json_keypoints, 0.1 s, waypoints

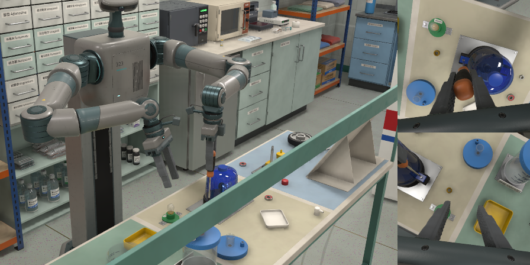R 593 -266 200, 32 11 -94, 34 -94 0, 56. L 624 -87 202, 0 0 -100, -41 91 0, 29. Base. Camera 1623 -1442 1020, -57 73 -38, 78 63 3
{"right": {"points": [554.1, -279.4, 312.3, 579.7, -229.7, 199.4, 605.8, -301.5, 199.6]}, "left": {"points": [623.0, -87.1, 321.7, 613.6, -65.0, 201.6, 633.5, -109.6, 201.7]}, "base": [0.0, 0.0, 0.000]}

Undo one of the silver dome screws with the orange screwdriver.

{"right": {"points": [554.1, -280.5, 312.1, 579.8, -230.2, 199.6, 605.5, -302.2, 199.2]}, "left": {"points": [622.6, -89.0, 319.3, 627.3, -69.2, 199.4, 620.0, -107.5, 199.2]}, "base": [0.4, 0.8, 0.000]}
